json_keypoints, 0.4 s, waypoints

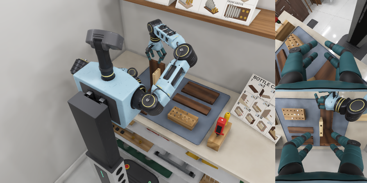R 460 5 394, 0 0 -100, -2 100 0, 50, tips 18 -33 131, 19 33 131, -19 34 131, -19 -33 131. L 305 -9 130, -36 -70 -62, -64 67 -38, 17, tips 18 16 131, 19 -17 131, -19 -17 131, -19 17 131. Base. Camera -506 -671 1291, 53 47 -71, 60 -80 -8
{"right": {"points": [460.3, 4.8, 513.7, 460.7, -30.7, 393.8, 459.3, 39.8, 393.7], "thumb": [18.1, -33.4, 131.3], "index": [18.6, 33.3, 131.1], "middle": [-18.6, 33.6, 131.2], "ring": [-18.6, -33.4, 130.7]}, "left": {"points": [348.6, 75.3, 204.1, 293.1, 3.8, 123.1, 316.9, -21.1, 137.3], "thumb": [18.4, 16.5, 131.4], "index": [18.6, -16.9, 131.3], "middle": [-18.6, -17.1, 131.3], "ring": [-18.6, 16.7, 131.2]}, "base": [0.0, 0.0, 0.000]}

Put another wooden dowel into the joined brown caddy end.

{"right": {"points": [460.0, 4.4, 513.6, 461.0, -30.9, 393.5, 459.1, 39.6, 393.6], "thumb": [18.1, -33.2, 131.2], "index": [18.6, 33.0, 131.1], "middle": [-18.6, 34.1, 131.1], "ring": [-18.6, -33.5, 130.6]}, "left": {"points": [338.4, 17.1, 246.1, 301.2, -36.2, 143.4, 309.7, -67.9, 164.1], "thumb": [18.4, 17.0, 131.5], "index": [18.6, -16.6, 131.5], "middle": [-18.6, -17.2, 131.5], "ring": [-18.6, 17.5, 131.6]}, "base": [-0.1, -0.6, 0.001]}
